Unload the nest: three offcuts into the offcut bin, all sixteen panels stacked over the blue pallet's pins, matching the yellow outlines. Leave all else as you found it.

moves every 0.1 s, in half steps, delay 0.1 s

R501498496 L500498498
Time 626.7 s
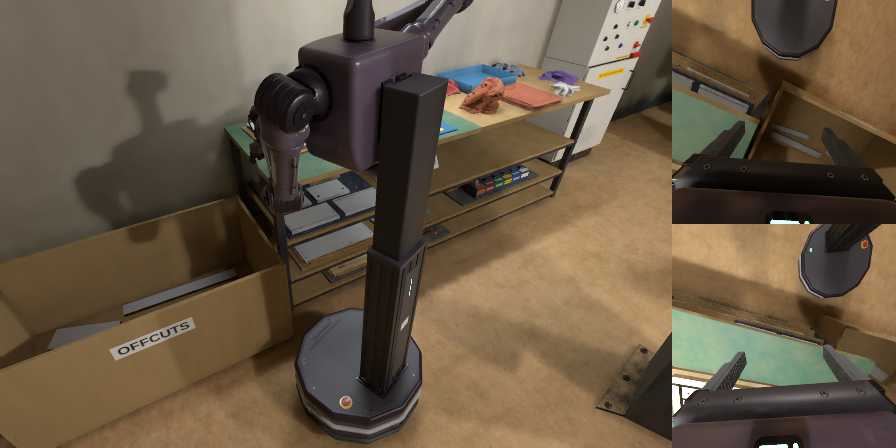C537 R523645606500600500437500422110e583539583 L433675552500600500437500422110e459644468

E508500
E528500
E558501
E590501
E619501
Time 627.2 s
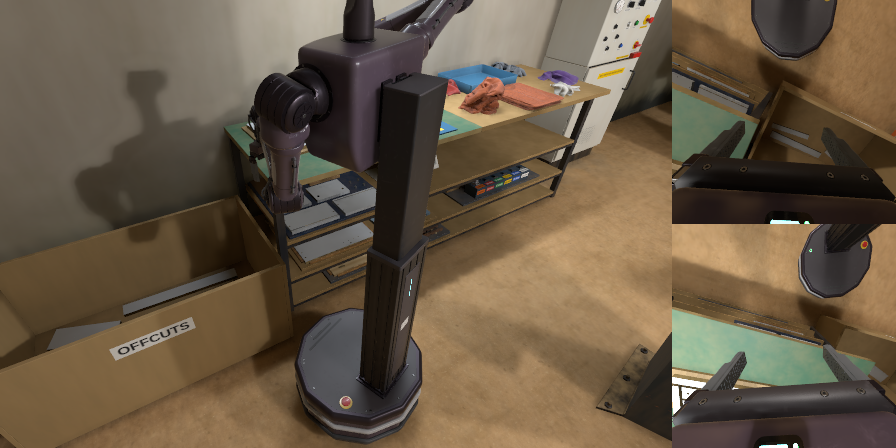C537 R523644606500600500437500422110e583539583 L434675552500600500437500422110e459644468

E640501
E652501
E654501
E646501
E629501
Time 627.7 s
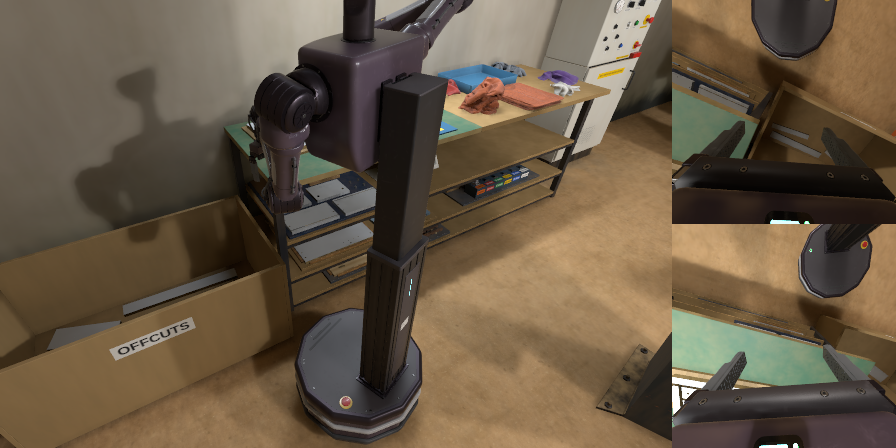C537 R523644606500600500437500422110e583538582 L434675552500600500437500422110e459644468

E603501
E570501
hold
hold
hold
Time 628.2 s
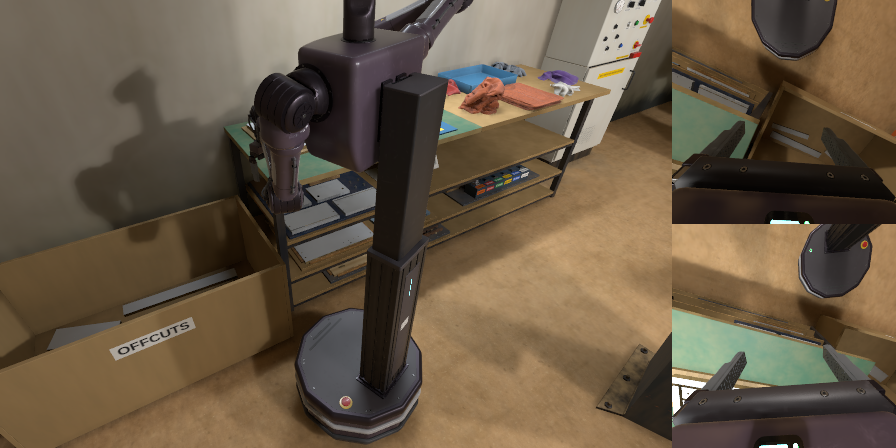C537 R523644606500600500437500422110e583538582 L434675552500600500437500422110e459644468

hold
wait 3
L500500496 B500500499
B500500494
B500500487
B501501480
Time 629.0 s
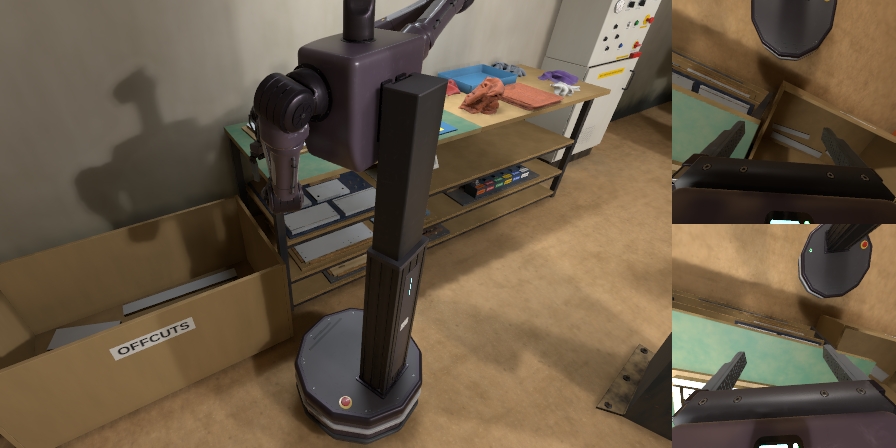C537 R525644606500600500436500423110e585539581 L435675553500600500436500423110e459644469

B501501474
B501501467
B502501460
B502502454
B502502448
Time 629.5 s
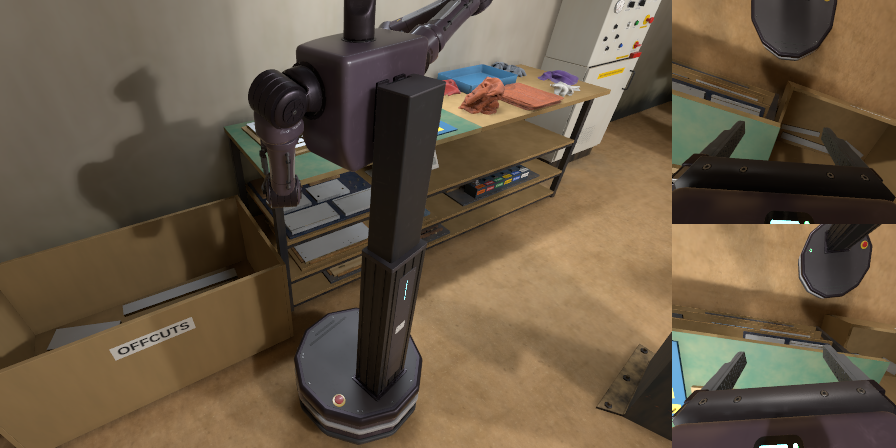C537 R541644604500600500426500433110e597538571 L445675563500600500426500432110e457644477

B502502443
B503502438
B503502434
B503502430
B502502426
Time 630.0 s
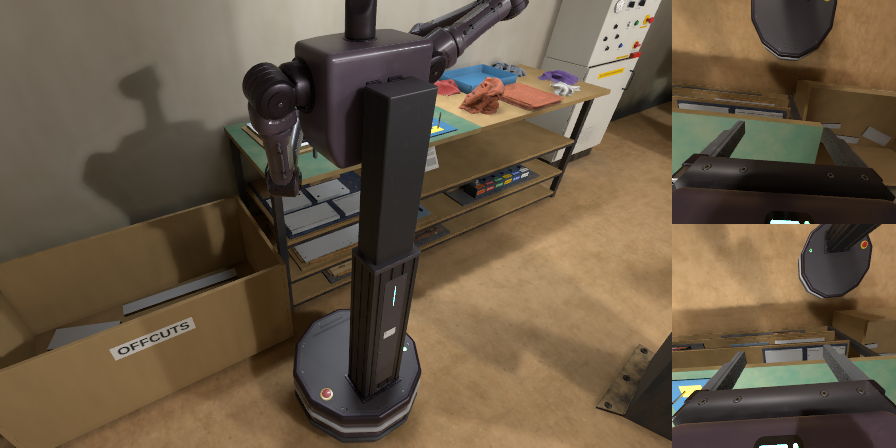C537 R569644594500600500412500452110e616538549 L465675578500600500412500452110e457644491

B503503423
B503503420
B503503419
B503502417
B504502417
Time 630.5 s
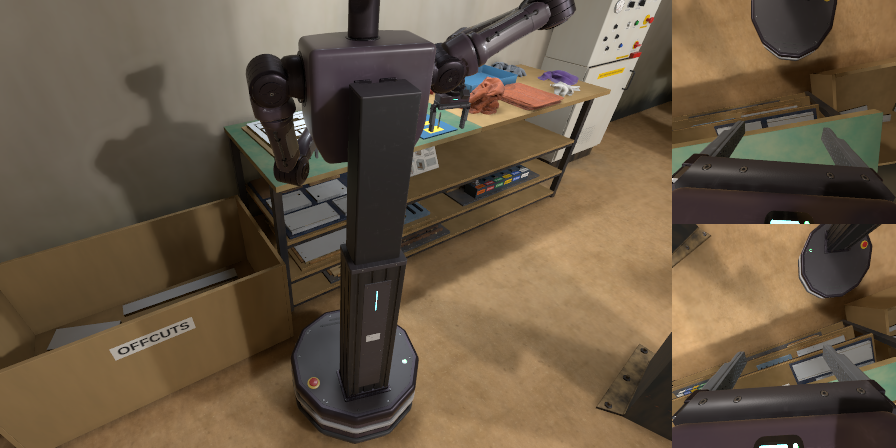C537 R599644573500600500402500481110e630538516 L496675589500600500402500481110e461644509

B504503417
B503503418
B503503418
B503502420
B503502422
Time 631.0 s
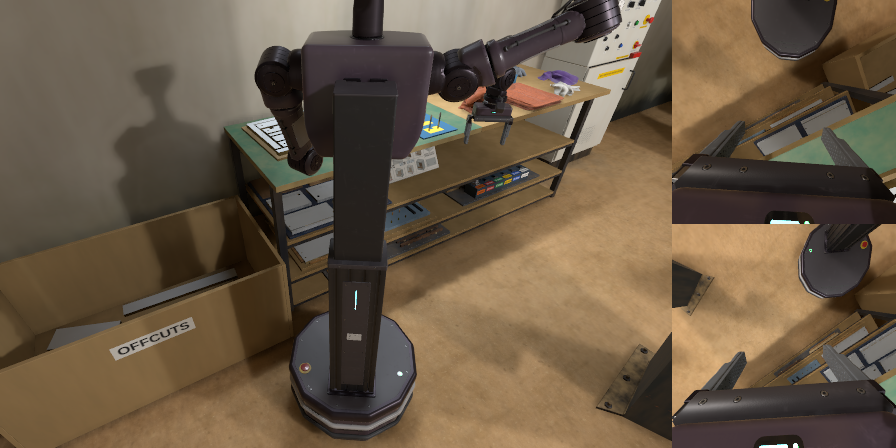C537 R622644543500600500401500512110e634538479 L529675591500600500401500512110e471644525

B503502425
L498498499 B503503428
B503502432
B502502437
B502502442
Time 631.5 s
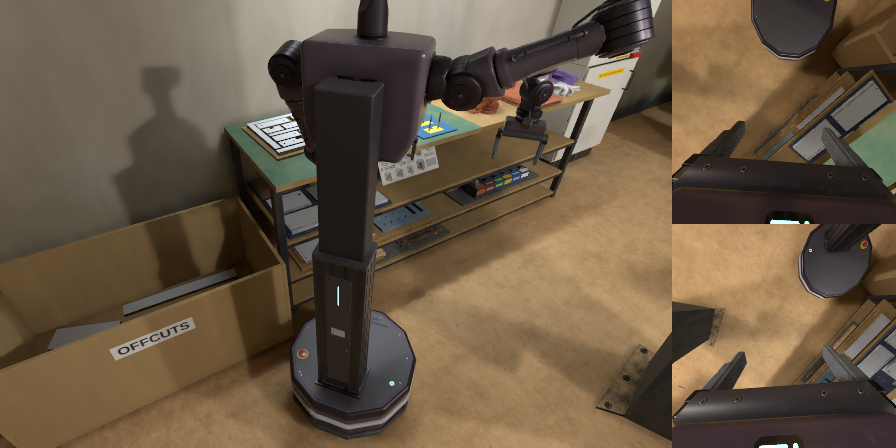C537 R634644513500600500408500538110e628538448 L557675583500600500408500538110e483644535

B502502447
B502502453
B501501459
B501501465
B501501471
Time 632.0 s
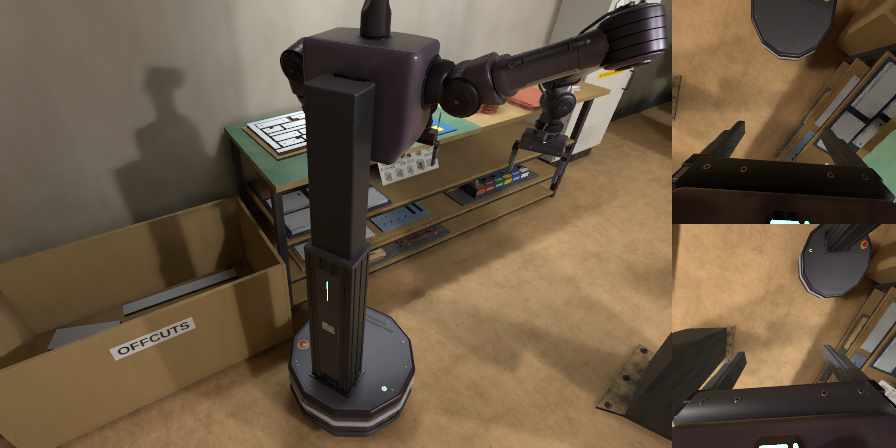C537 R637644492500600500416500554110e620539429 L573675575500600500416500554110e492644540

B501501478
B501500486
B501500493
hold
hold
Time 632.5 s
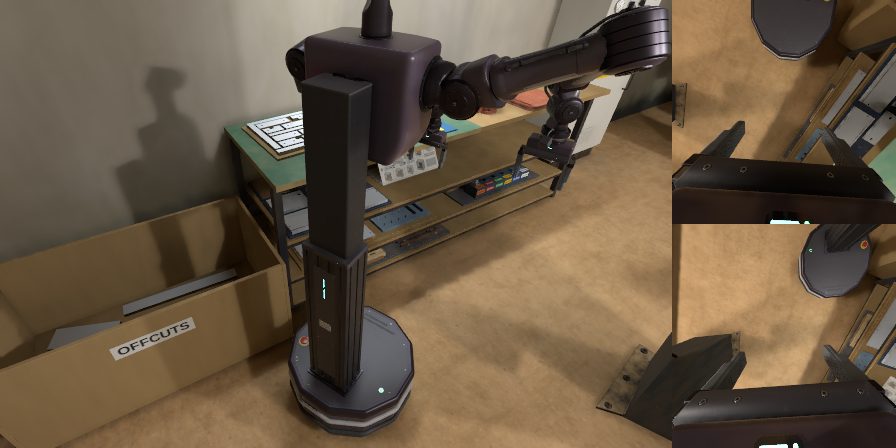C537 R637645486500600500418500558110e617539424 L577675572500600500418500558110e495644542

hold
hold
L489500509500492500460
L477504521500482500460
L460508544500464500460
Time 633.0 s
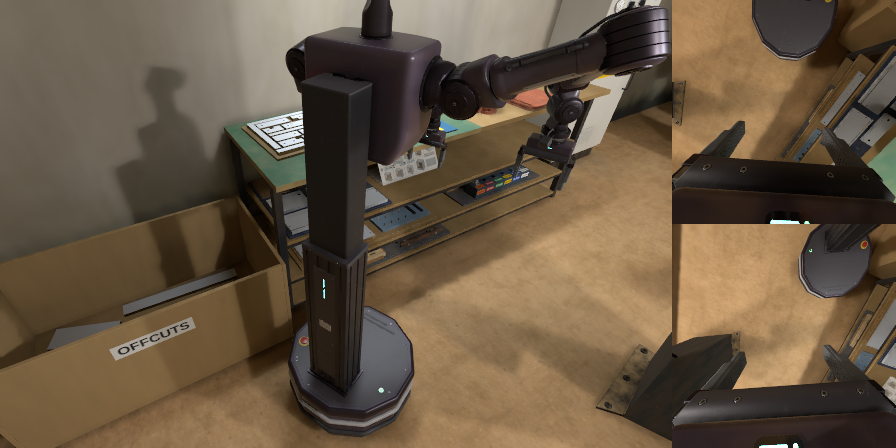C537 R637645486500600500418500558110e617538424 L575676574500600500415500552110e494644542

L444510562500450500500
L433508572500440500460
L426504580500434500460
L426502582502432500460
L426500582502432500500
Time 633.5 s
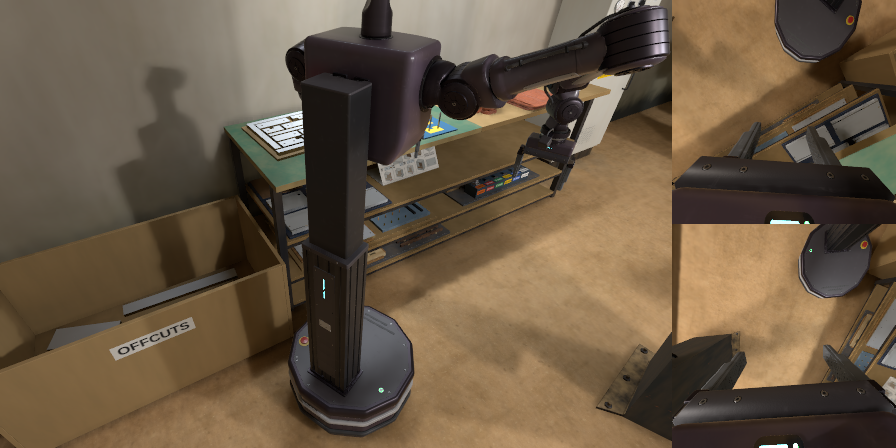C537 R637644486500600500418500558110e617539424 L558678594500600500400500498050e485646546

L426500582500432500500
L426498582500432500500
L426498582502430500500
L426498582502430500500
L426500582500432500500
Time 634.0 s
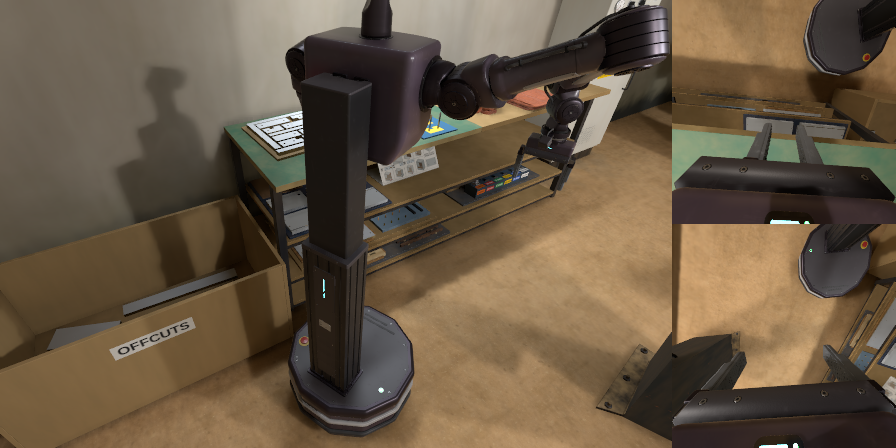C537 R637644486500600500418500558110e617538424 L538678617500600500423500437034e480644553

L426500582500434500500
L426498582502432500500
L426498582502432500500
L426498582500432500500
L426498582500432500500
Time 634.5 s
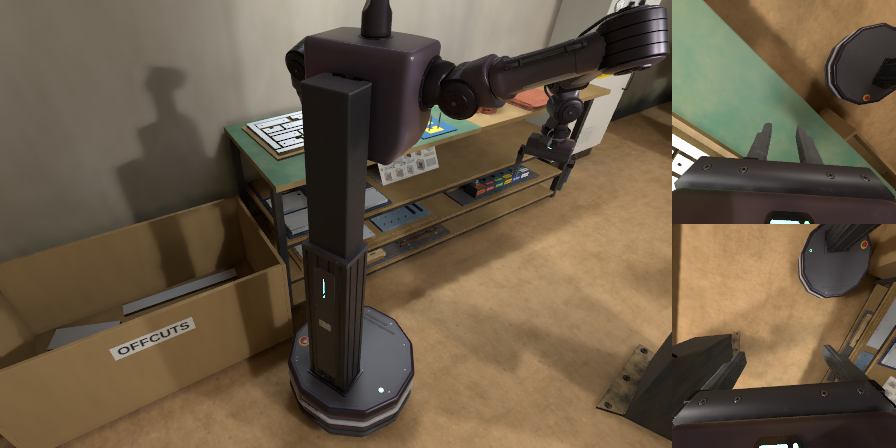C537 R637644486500600500418500558110e617538424 L518678640500600500477500403034e479640564

L426498582502432500500
L426498580502432500500
L430496576500434500500
L435496573500440502500
L446496560502452502500
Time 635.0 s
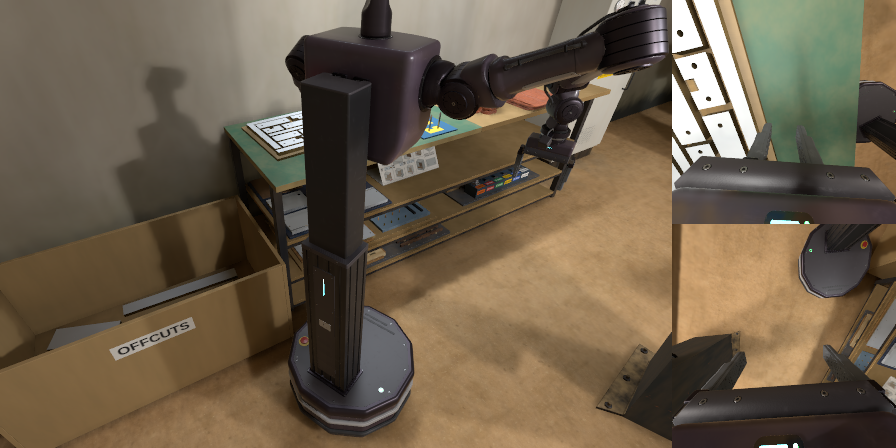C537 R637644487500600500418500558110e617538424 L499677662500600499539499408034e481631579

L459498541502464500500
L475506521502480500500
L489512509502492500500
L498510502500498500500
L500504500
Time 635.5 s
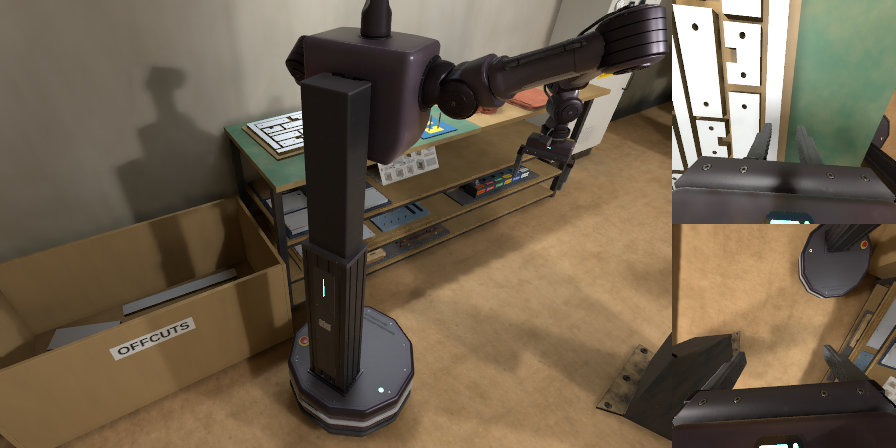C537 R637644487500600500418500558110e617538424 L494679669500600500555500417034e484626583

L498502498
hold
hold
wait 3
L498498496
hold
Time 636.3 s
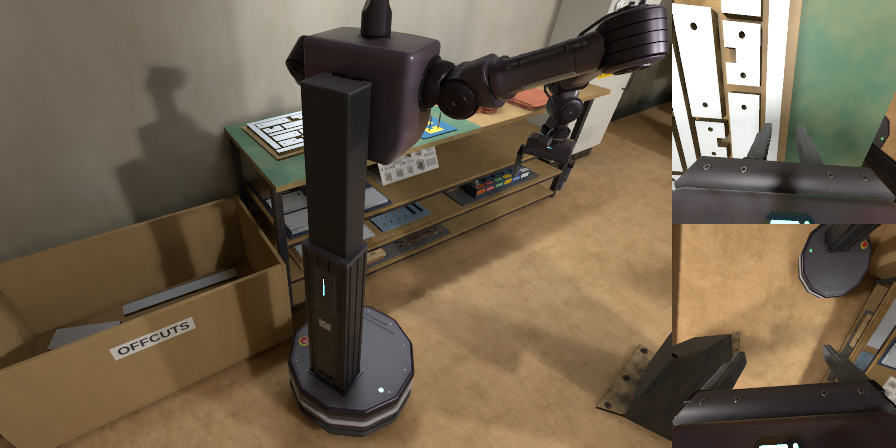C537 R637644487500600500418500558110e617538424 L494680668500600500555500417034e484626583

hold
hold
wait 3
L488512517506500503500
L480526536511500507500
L479532544513500510500
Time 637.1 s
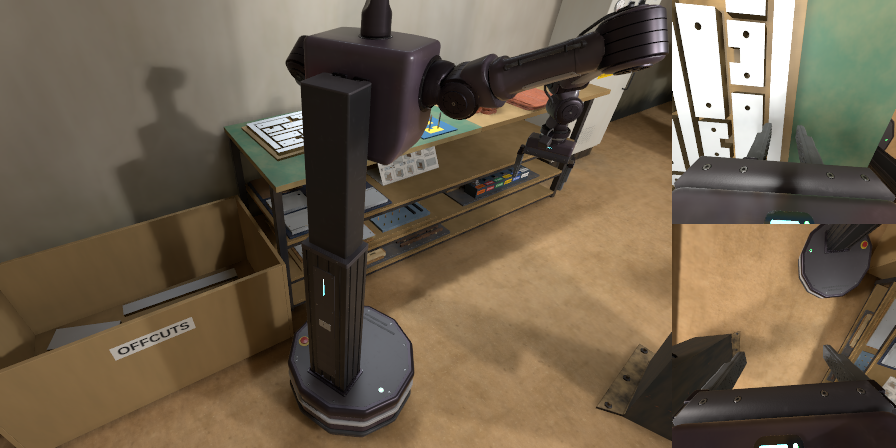C537 R637644486500600500418500558110e617538424 L492683672497600504555504417034e485625584

L478530546513500508500
L477530543515500508500
L479528540515500508500
L487522525
L495516507
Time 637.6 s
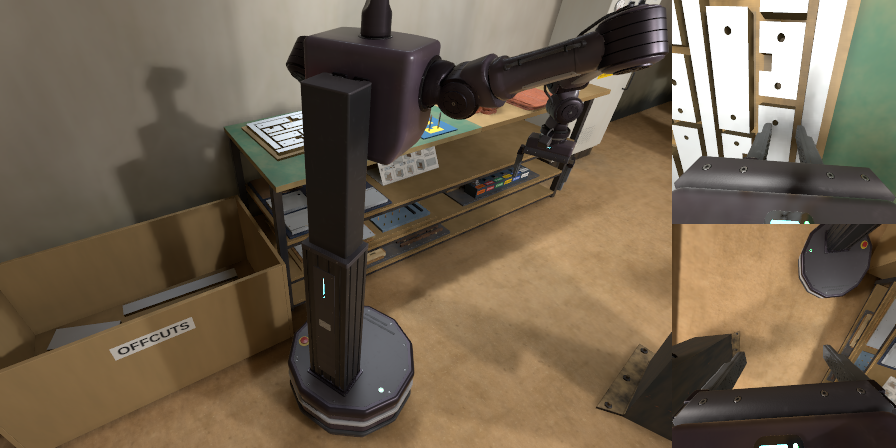C537 R637644487500600500418500558110e617538424 L487691683491599514554517418034e487619589

L498510496
L501504490
L503502490
L501498494
L498490496
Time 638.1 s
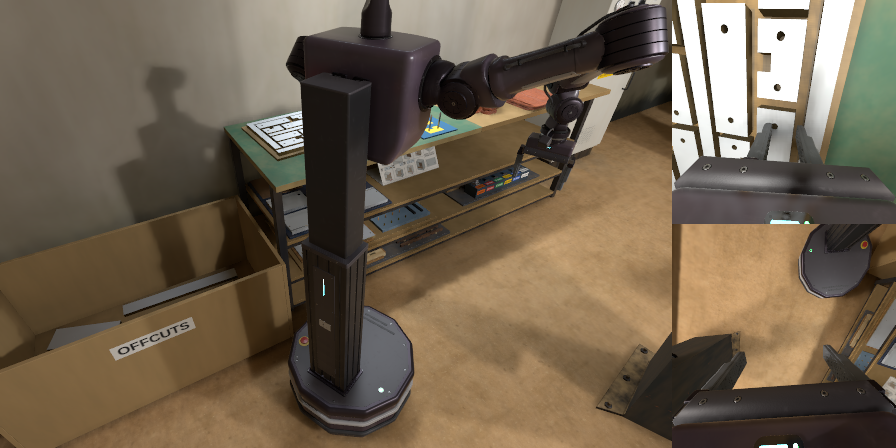C537 R637644487500600500418500558110e617538424 L487693682491599514554517418034e487620588

L500482496
L510484481493500495500
L520490464485500490500
L525494457481500488500
L525494459481500488500
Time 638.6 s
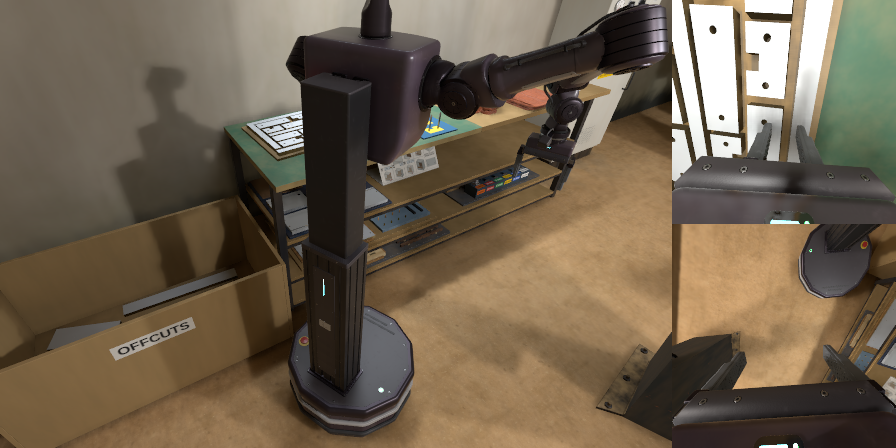C537 R637644487500600500418500558110e617538424 L491690676497600506555507417034e488621587

L515494474489500493500
hold
hold
hold
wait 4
L496502498
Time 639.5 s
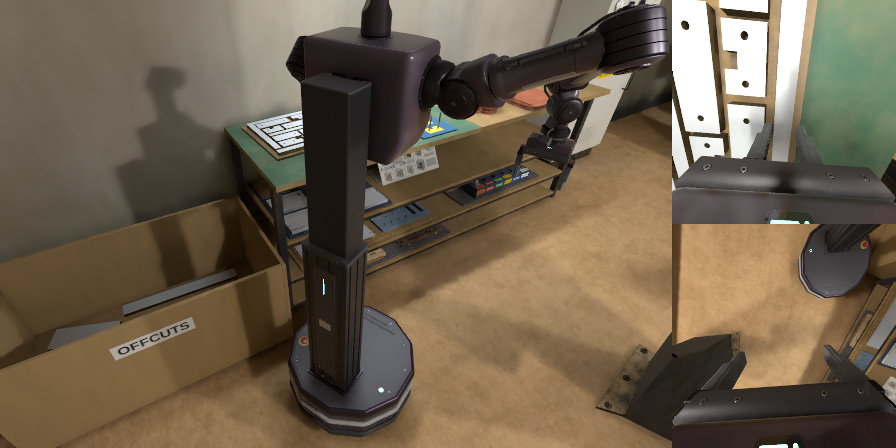C537 R637644487500600500418500558110e617538424 L494689673500600501555501417034e488621587

L496506498498500500500
L498514498
L498520500
L498524498
L498520498502500498466
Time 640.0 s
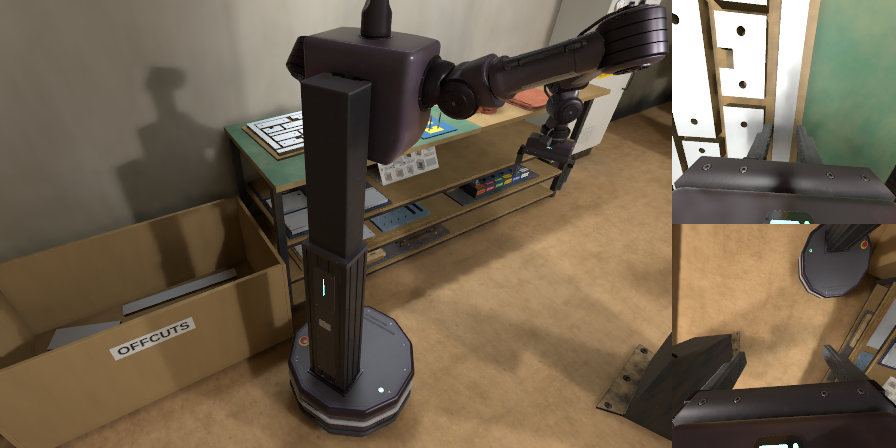C537 R637644487500600500418500558110e617538424 L493694673500600499555500417034e488620588

L498514498
L498510496500500500500
L498504498
hold
hold
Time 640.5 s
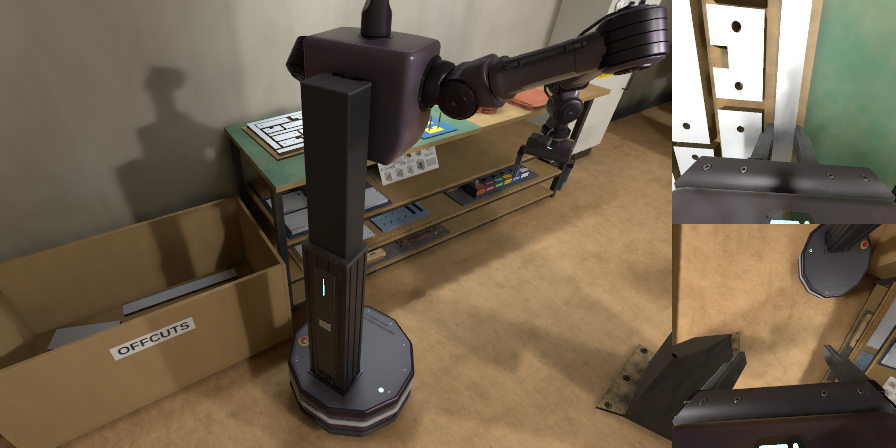C537 R637644486500600500418500558110e617538424 L493696673500600500555500417027e489619589

hold
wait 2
L498490498
L498476498
L498454498
L498444496
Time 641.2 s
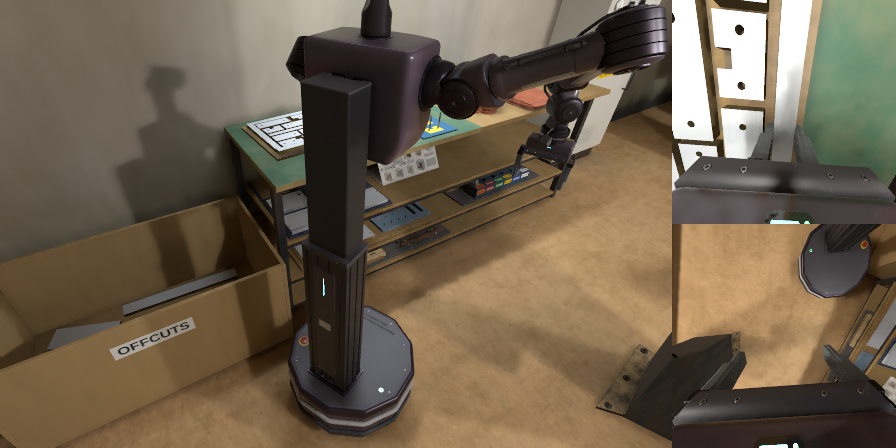C537 R637644487500600500418500558110e617538424 L493691673500600500555500417027e488620588

L498452496
L498466496
L498482498
hold
hold
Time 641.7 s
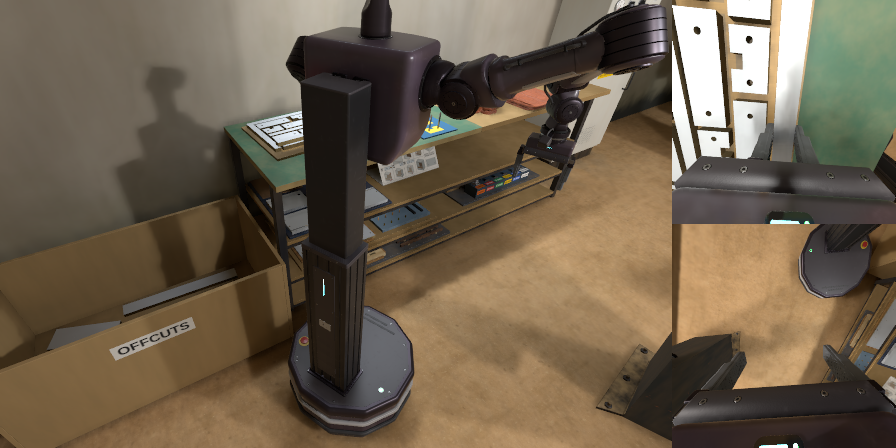C537 R637644487500600500418500558110e617538424 L493684673500600500555500417027e487621587

hold
hold
B497502500
B490506500
B483511500
B476515500
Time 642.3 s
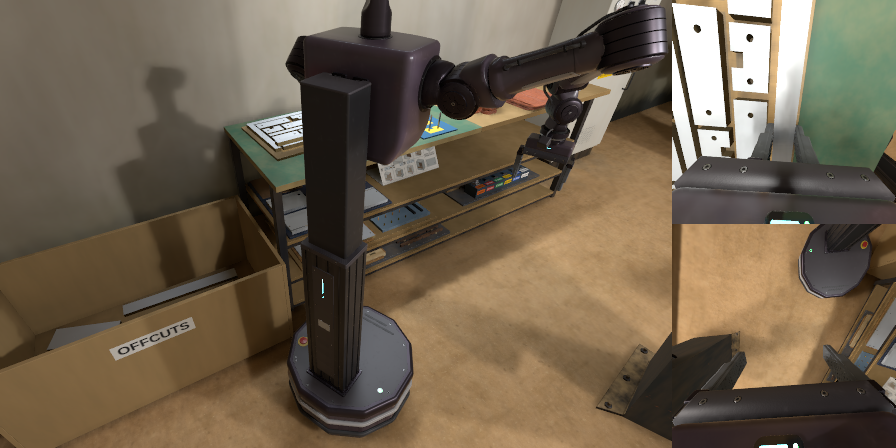C537 R635645486499600500418500558110e612538422 L491684672500600500555500417027e483621586

B470519500
B464523500
B459526501
B455529501
B451531500
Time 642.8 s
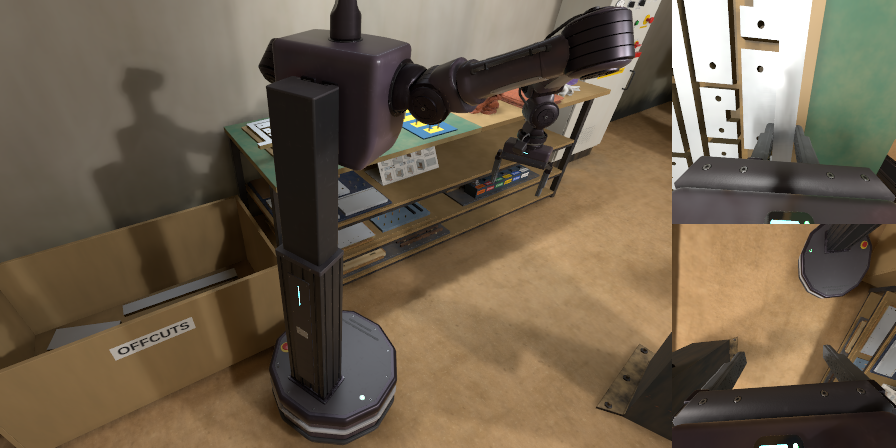C537 R613644477500600500418500558110e590538413 L470684663500600500555500417027e460621576

B447533500
B444535501
B442537501
B441537500
B441537500
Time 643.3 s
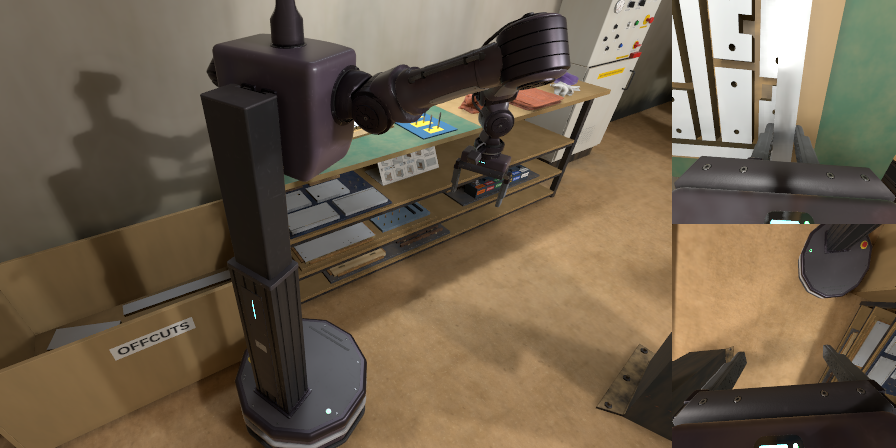C537 R580644463500600500418500558110e557538400 L436684650500600500555500417027e427621562

B442537501
B443537501
B445535500
B448533500
B451531500
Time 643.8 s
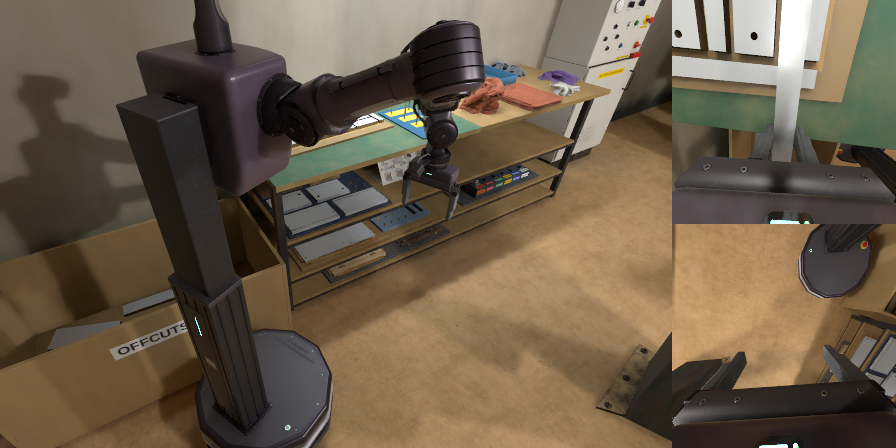C537 R546644450500600500418500558110e523538386 L401684636500600500556500417027e393621549

B455528501
B460525501
B466522500
B471518500
B478514500
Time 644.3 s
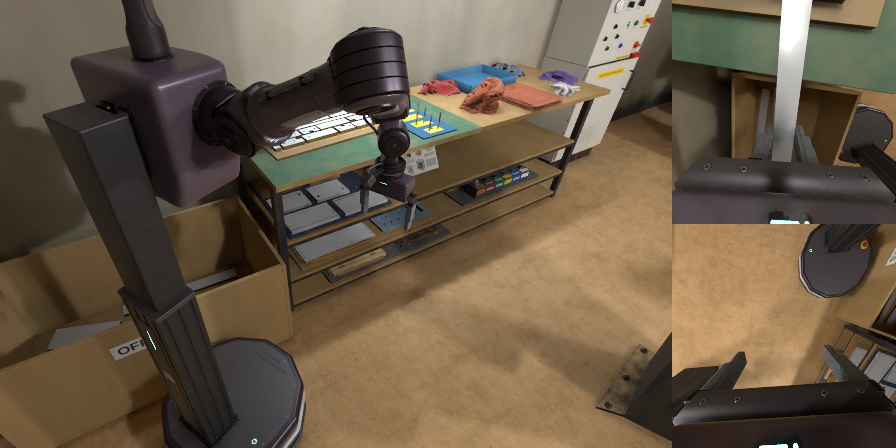C537 R521644439500600500418500557110e501539377 L377684625500600500556500417027e370621539

B484510500
B491506500
hold
hold
hold
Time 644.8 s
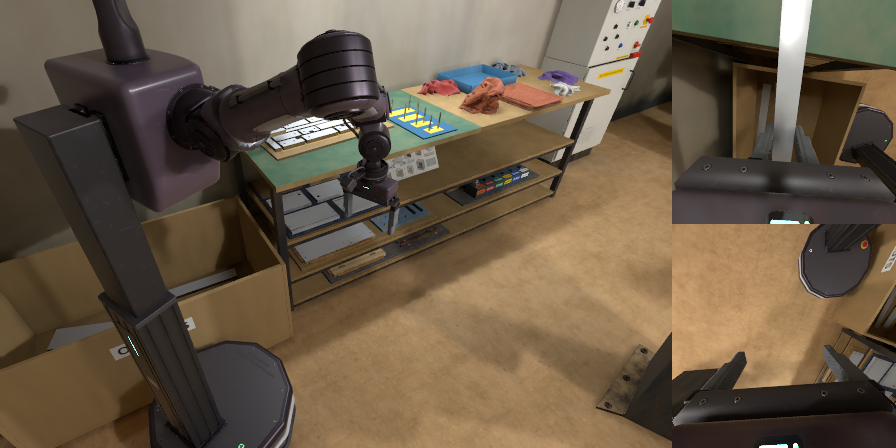C537 R515644437500600500418500557110e496539375 L370684623500600500556500417027e365621537

hold
hold
hold
hold
hold
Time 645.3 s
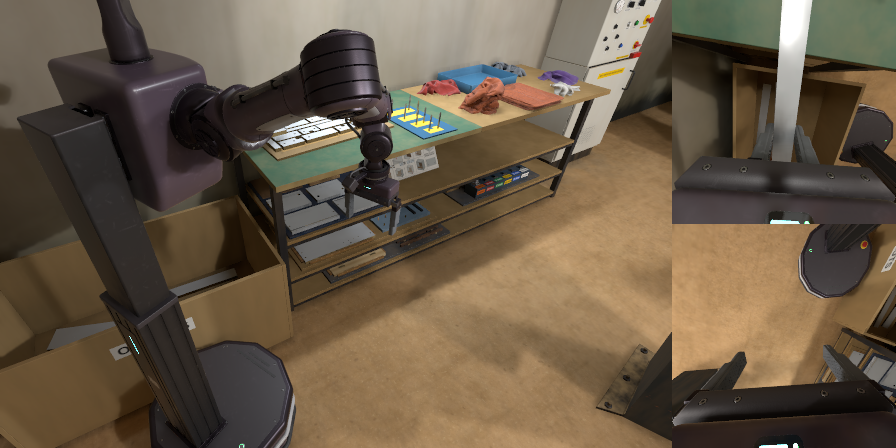C537 R515644437500600500418500557110e495538374 L370684622500600500556500417027e365621537

hold
hold
L482496498
L458496497
L428498495500502500500
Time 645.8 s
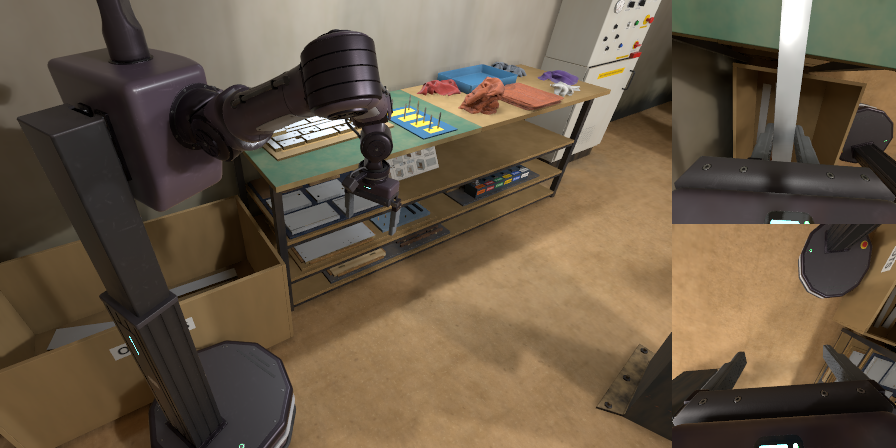C537 R515645437500600500418500557110e495538374 L368684623500600500556500417027e363622537

L404498496
L391498498500502500500
L390498496
L390496492500502500500
L391496486
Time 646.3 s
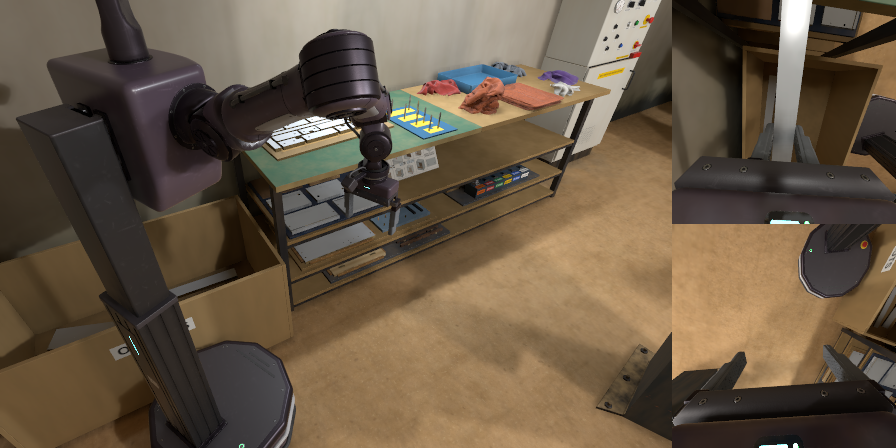C537 R515644437500600500418500557110e495538374 L341684622500600500554500416027e351624536

L392496480500502500500
L392496474500502502500
L393498470500502502500
L397502467500502500500
L406518462500502500500
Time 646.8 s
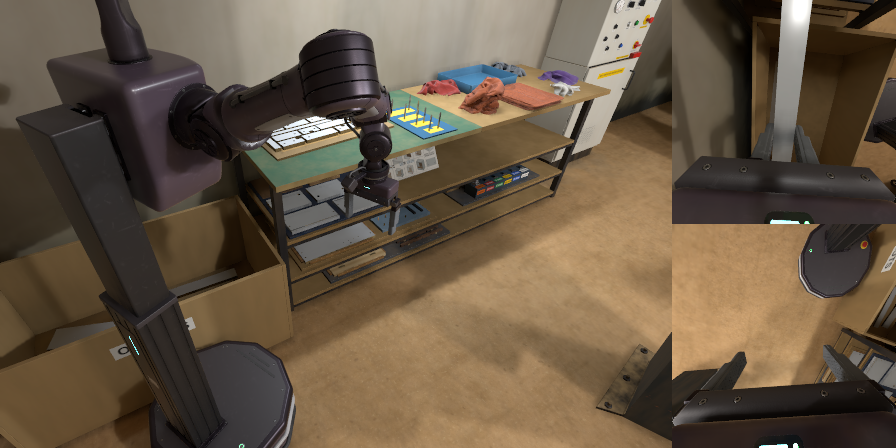C537 R515644437500600500418500557110e495538375 L312685617500600500552500414027e339625534

L419540457
L446568453
L470586450
L485594446
L489592444
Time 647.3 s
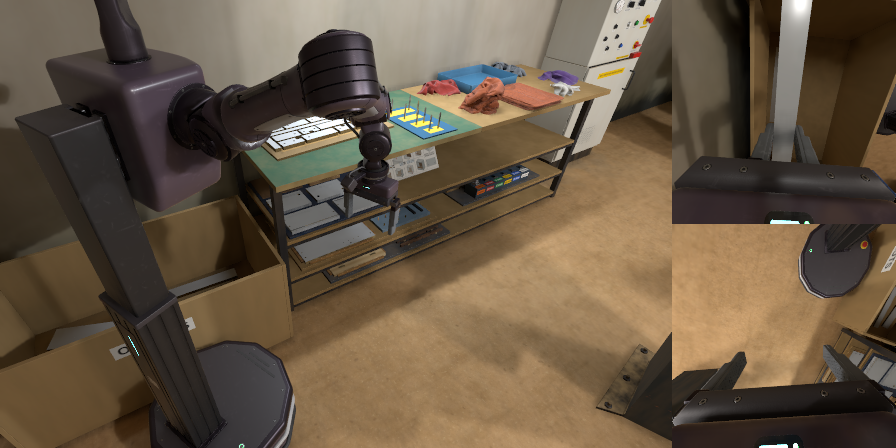C537 R515644437500600500418500557110e496539375 L295702605501600500551499414027e336629528

L491590442
L494588439
L496586437
L500586434
L503582432
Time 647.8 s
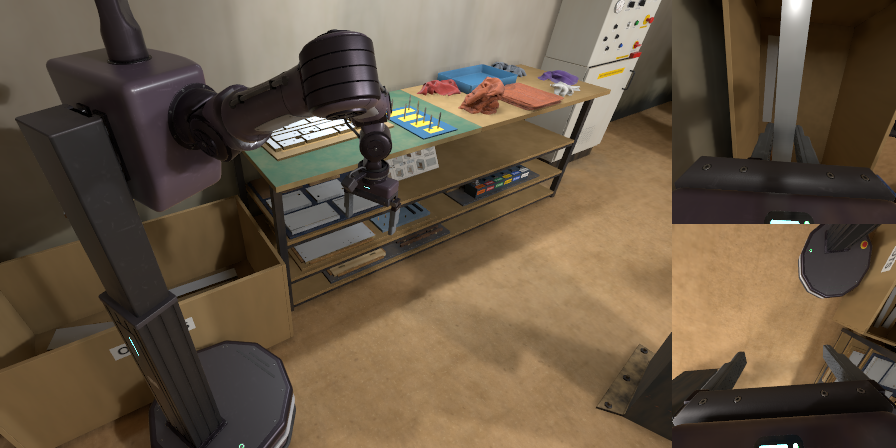C537 R515644437500600500418500557110e496538375 L293727589500600500551499414027e338635521

L507582428
L509578427
L514576425
L516574423
L520572424
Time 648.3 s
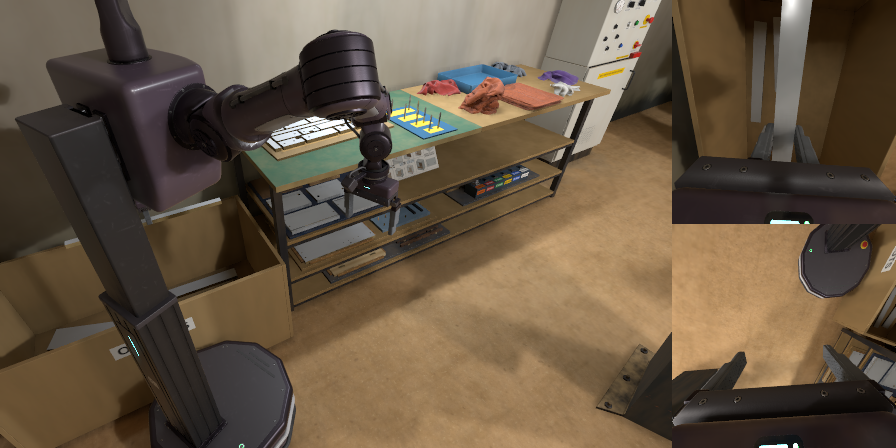C537 R515644437500600500418500557110e496539375 L296750569500600500551500414027e339640513

L519566428
L519558434500502500500
L514542451
L508524469
L504510486
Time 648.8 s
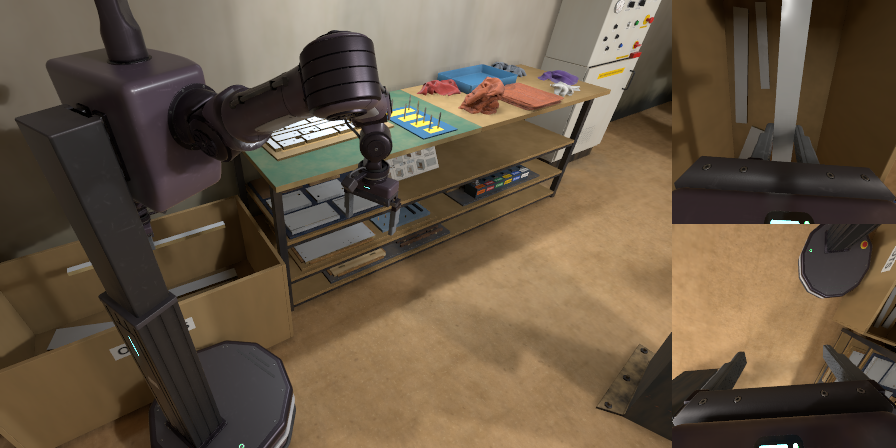C537 R515644437500600500418500557110e496539375 L301766552500600500550500414027e337641509

hold
hold
hold
hold
hold
R498500498 L500500498e501504494
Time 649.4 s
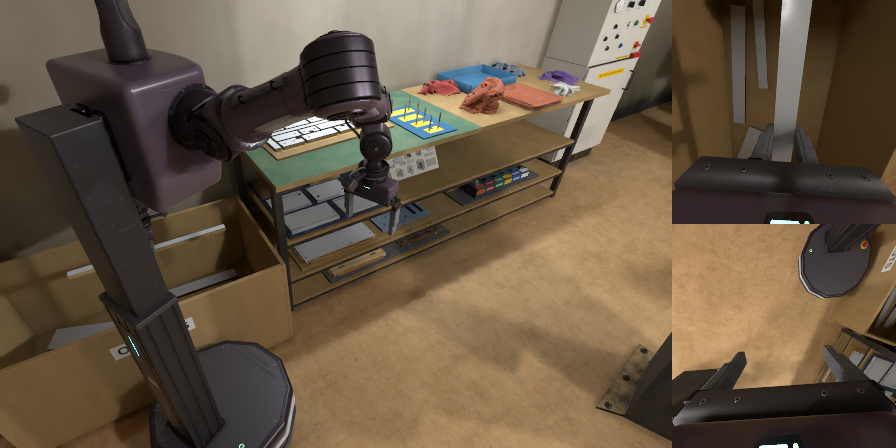C537 R515644437500600500418500557110e496539375 L301767551500600500550500414027e337641509

R498508498e502510500 L500506498e503512492
R498518498e502520500 L498516498e505522495
R500526498e502530500 L498524500e502530498
R500534498e502536500 L498534500e500536500
R498542498e502542502 L500542500e493538505
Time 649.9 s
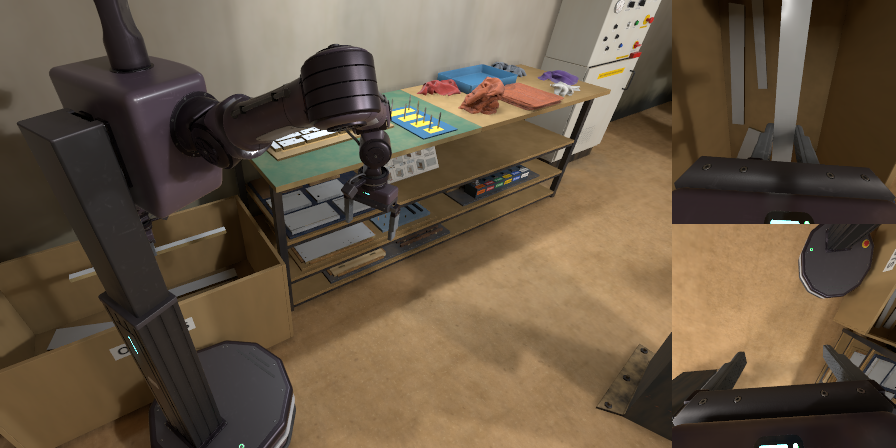C537 R515650437500600500418500557110e496545375 L301773551500600500550500414027e337647508

R498550498e506548503 L500550500e477528519
R498550498e506550503 L498550500e468522526
R498544498e502546500 L498542502e489534509
R498538498e500542500 L500538500e504544497
R501538496e502542500 L500538498e502542498
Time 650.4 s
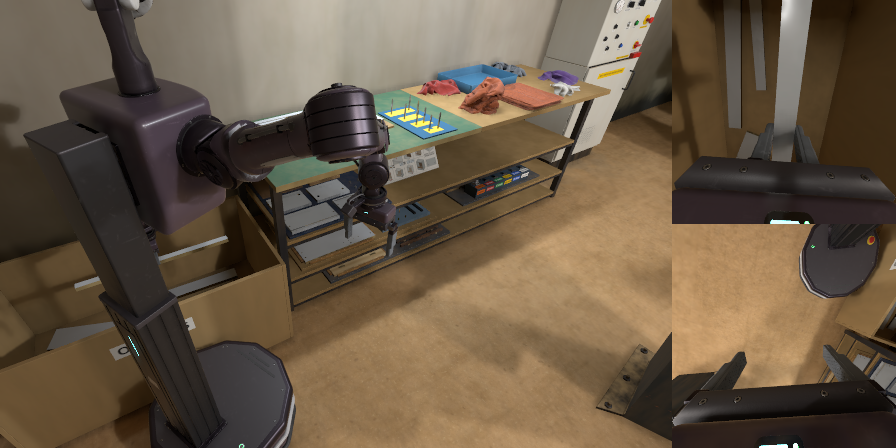C537 R515663437500600500418500557110e497557375 L301786552500600500550500414027e333657511

R500540498e502542502 L498540498e491534507
R500540498e502542502 L498538500e502542500
R498540498e502542500 L500540500e504544499
R500542498e502544500 L500542498e495538505
R500540498e502542500 L498538500e504544499
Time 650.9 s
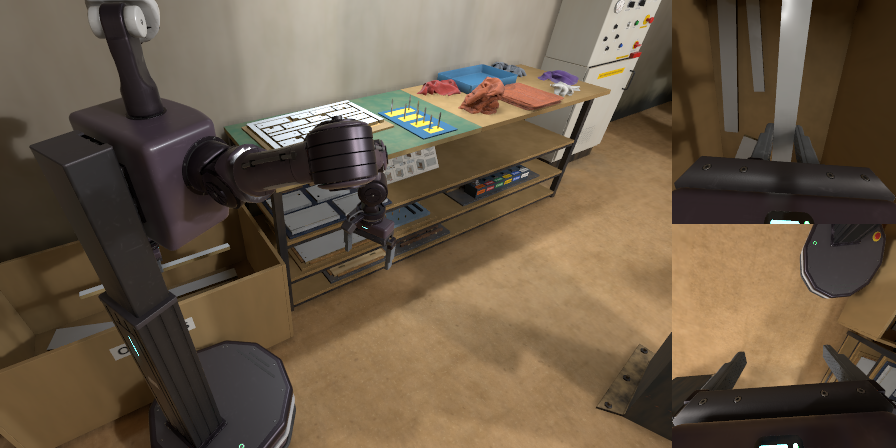C537 R515675437500600500418500557110e497568375 L301797551500600499550500414027e332667512

R498540498e502542500 L498538502e502542498
R498542498e502542500 L500542498e493536505
R498538498e500542500 L498540500e506544497
R500540498e502544500 L500540500e504544499
R500542498e502544500 L500542498e495538505
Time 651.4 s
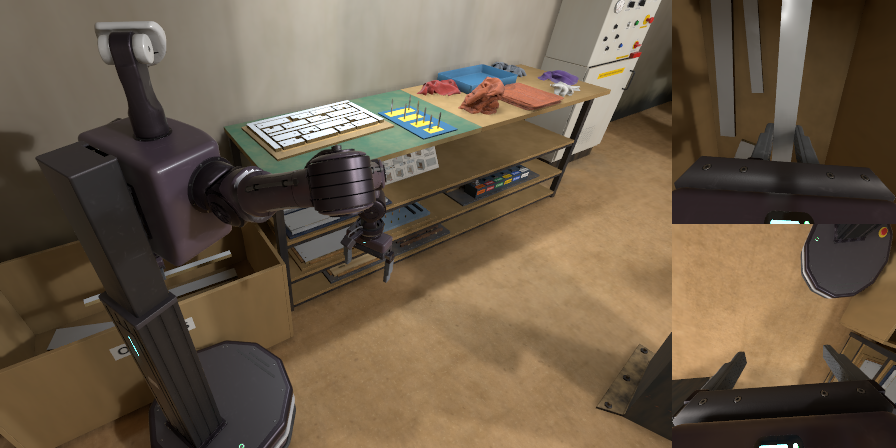C537 R515686437500600500418500557110e497580375 L301809551500600500550500414027e332679511

R498542498e502544500 L500538500e504544497
R498538498e500540500 L498536500e511548491
R500538498e500540500 L500538498e507544495
R500540498e502542500 L500540500e498540502
R498542498e502544500 L500542500e495538505
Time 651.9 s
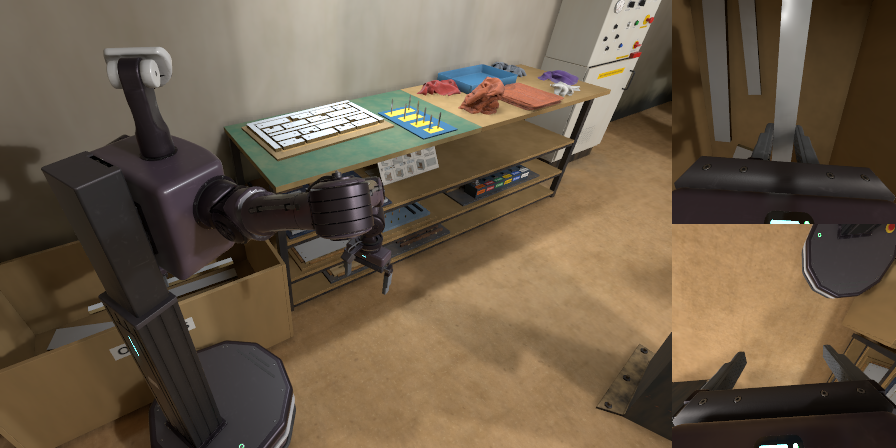C537 R515698437500600500418500557110e497591375 L301820551500600500550499414027e333691511

R498540498e502544500 L498540500e504544499
R498534498e498540500 L500534500e522554485
R500526498e496534499 L500526500e536560474
R500518498e498524500 L500516500e520538486
L500508498e504512499
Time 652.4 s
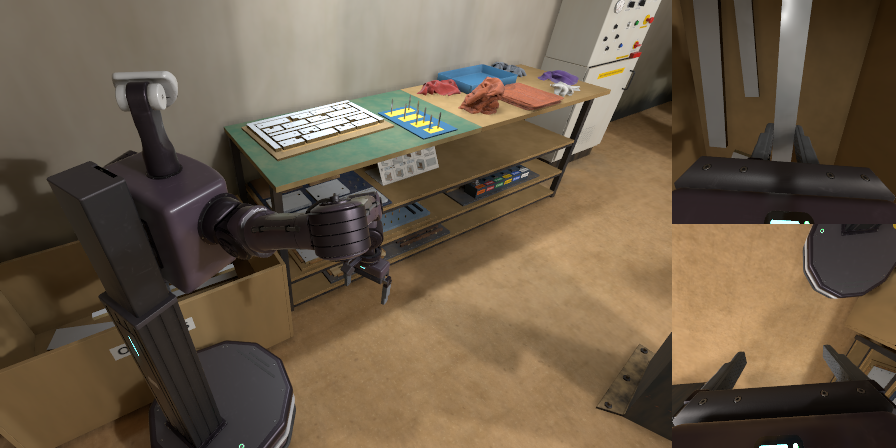C537 R515706437500600500418500557110e496601375 L301829551500600499550499414027e337704508

R498502498 L498500500e498498504
hold
hold
hold
R500502500 L500500500
R500506500e502508502 L500504500e502508498
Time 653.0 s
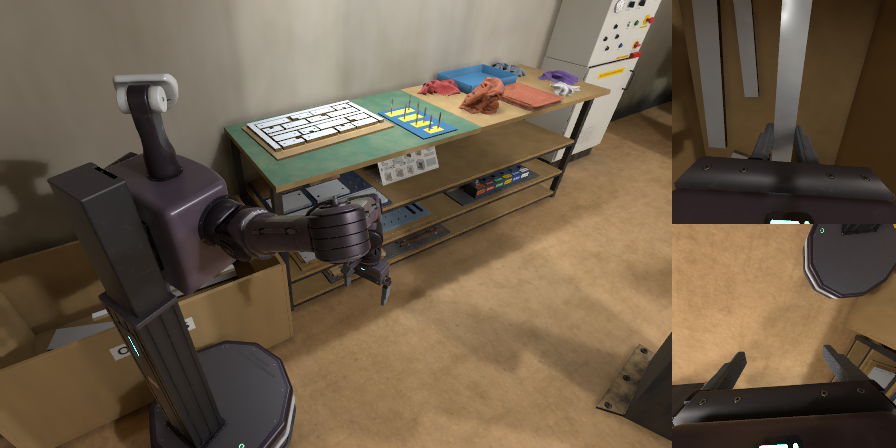C537 R515707437500600500418500557110e496601375 L301829551500600500550500414027e337704508

R500514498e502516502 L500514500e504518497
R498524498e500526500 L500524498e504528499
R498532498e502534500 L498532500e502534498
R500540498e502542500 L500540500e498538502
R500548498e506548501 L498548500e484534512
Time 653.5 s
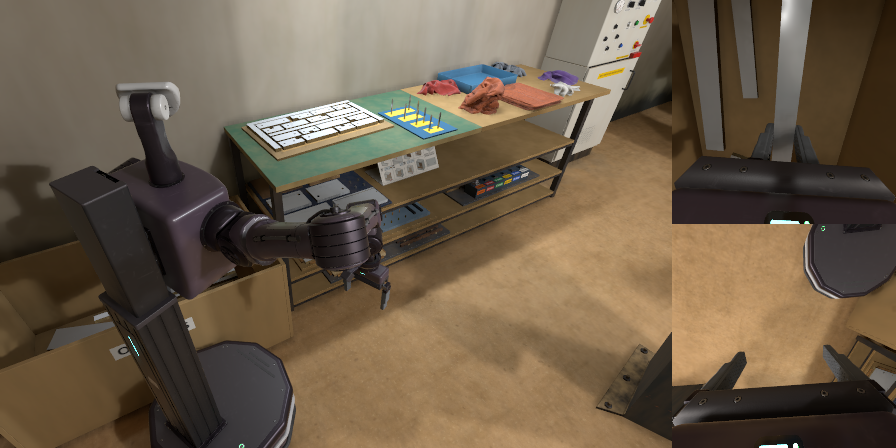C537 R515713437500600500418500557110e496609375 L301835551500600500550500414027e336711508

R498554500e508552503 L500554502e462520529
R498548500e504548502 L500548500e482532514
R500544498e502544500 L498542500e496538503
R500542498e502544500 L500542498e498540502
R498542498e502544500 L500540500e500542500
